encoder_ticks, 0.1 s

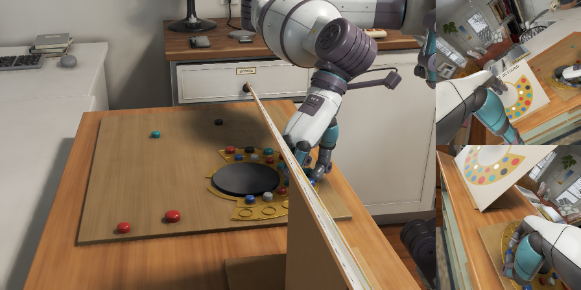R joints 129 15 -89 116 58 -77 71, 603 225 16, 0 0 -100, 82 57 0, 5, tips 24 39 133, 27 73 135, 9 55 81. L joints 42 87 45 115 93 -103 24, 507 527 322, 0 0 -100, -100 0 0, 119, tips 21 14 152, 30 -130 154, 6 -130 154. Torso joints 268. Base. Camera 858 1009 479, -11 -90 -43, -99 13 -2
3512,2216,1035,3370,2705,1177,2854,5,24,39,133,27,73,135,9,55,81,2523,3038,2561,3362,3110,878,2321,119,21,14,152,30,-130,154,6,-130,154,268,0,0,2048

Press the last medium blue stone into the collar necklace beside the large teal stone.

3501,2214,1026,3367,2692,1181,2855,0,25,49,130,29,62,131,9,55,79,2521,3039,2559,3360,3110,881,2320,119,21,14,152,30,-130,154,6,-130,154,268,0,0,2048
